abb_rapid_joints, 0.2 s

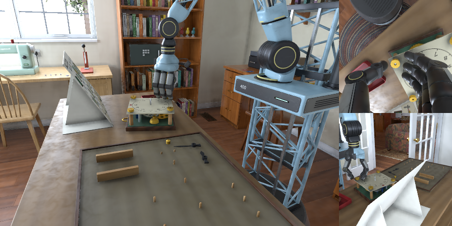R joints 26 18 2 129 -2 34 -64, 490 -196 106, 0 0 -100, 75 66 0, 37, tips 0 -31 176, 30 29 178, 0 29 178, -30 29 178. Torso joints 475. Base. Camera 912 663 396, -42 -83 -38, -89 45 2
MoveAbsJ [25.8,18.1,2.2,128.7,-1.8,33.6,-63.7], vmax, fine, tool0;
g_MoveTo 37.1;
Set_thumb [0.0,-31.0,175.8];
Set_index [30.3,29.1,177.9];
Set_middle [0.0,29.4,178.2];
Set_ring [-30.3,29.0,177.7];
Set_torso [475.2];
Set_base [0.0,0.0,0.0];

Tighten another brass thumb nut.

MoveAbsJ [30.6,18.2,7.6,128.8,-4.7,33.6,-85.5], vmax, fine, tool0;
g_MoveTo 37.6;
Set_thumb [0.0,-31.7,175.7];
Set_index [30.3,29.2,177.8];
Set_middle [0.0,29.9,178.0];
Set_ring [-30.3,28.4,177.7];
